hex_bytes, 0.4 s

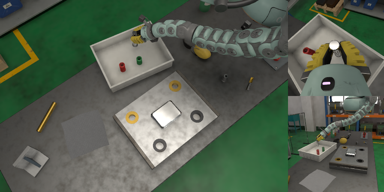R -66 1086 759, -78 59 21, 27 1 96, 18. Camera 1159, -2 93 37, 100 2 0

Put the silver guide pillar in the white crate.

6A78059017FF800800F03
